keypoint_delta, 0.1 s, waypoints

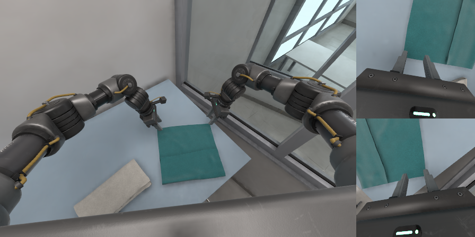R 162 691 463, -33 94 -9, -13 6 99, 39. L -93 692 429, 34 94 -1, 13 -5 -99, 41. Base. Head -6 56. Camera 1588, 0 83 56, 100 0 0

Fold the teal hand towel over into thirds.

R500512500500499500500499500 L500511500499501501499501501 B500500500 E499499
